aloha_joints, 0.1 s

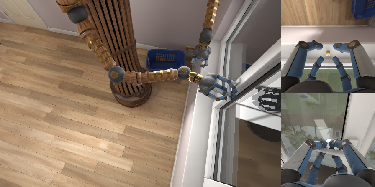R joints 0 64 -70 70 -19 -33 29, 958 293 438, 86 51 0, -37 62 69, 14, tips 0 -17 179, 16 0 179, 0 17 179, -16 0 179. L joints 72 95 -112 116 -103 68 -134, 586 449 169, 8 8 -99, -100 1 -8, 54, tips 0 37 179, 37 0 179, 0 -37 178, -37 0 179. Torso joints 593. Camera 1035 -262 1247, -38 14 -91, 48 87 -6
[1.261, 1.655, -1.958, 2.019, -1.790, 1.183, -2.338, 0.28, 0.000, 0.037, 0.179, 0.037, 0.000, 0.179, 0.000, -0.037, 0.178, -0.037, 0.000, 0.179, 0.005, 1.114, -1.217, 1.222, -0.339, -0.573, 0.511, 0.07, 0.000, -0.017, 0.179, 0.016, 0.000, 0.179, 0.000, 0.017, 0.179, -0.016, 0.000, 0.179, 0.593]

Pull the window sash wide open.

[1.261, 1.656, -1.957, 2.022, -1.790, 1.184, -2.335, 0.28, 0.000, 0.037, 0.179, 0.038, 0.000, 0.179, 0.000, -0.037, 0.178, -0.037, 0.000, 0.179, 0.091, 1.105, -1.262, 1.327, -0.290, -0.568, 0.480, 0.07, 0.000, -0.017, 0.179, 0.017, 0.000, 0.179, 0.000, 0.017, 0.179, -0.017, 0.000, 0.179, 0.593]
